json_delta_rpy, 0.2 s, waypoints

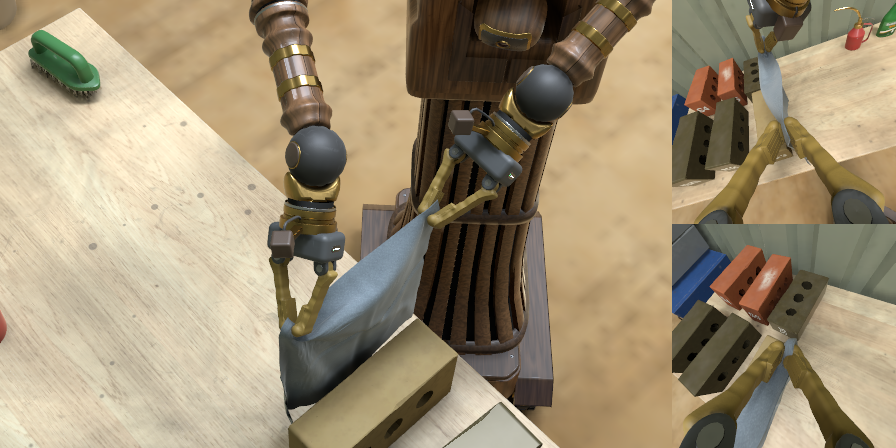R 727 -305 294, 69 -8 -71, -43 -85 -32, 2. L 565 -137 312, 53 -63 -57, -76 -64 0, 2. Camera 1375 -229 1422, -58 -2 -82, -5 100 1

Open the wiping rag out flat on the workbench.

{"right": {"position": {"x": 2.7, "y": -0.6, "z": -3.4}, "rotation": {"roll": -1.5, "pitch": -0.7, "yaw": 1.2}, "grip": 0.00}, "left": {"position": {"x": 1.1, "y": 1.5, "z": 2.2}, "rotation": {"roll": 1.2, "pitch": 0.8, "yaw": -0.1}, "grip": 0.00}}
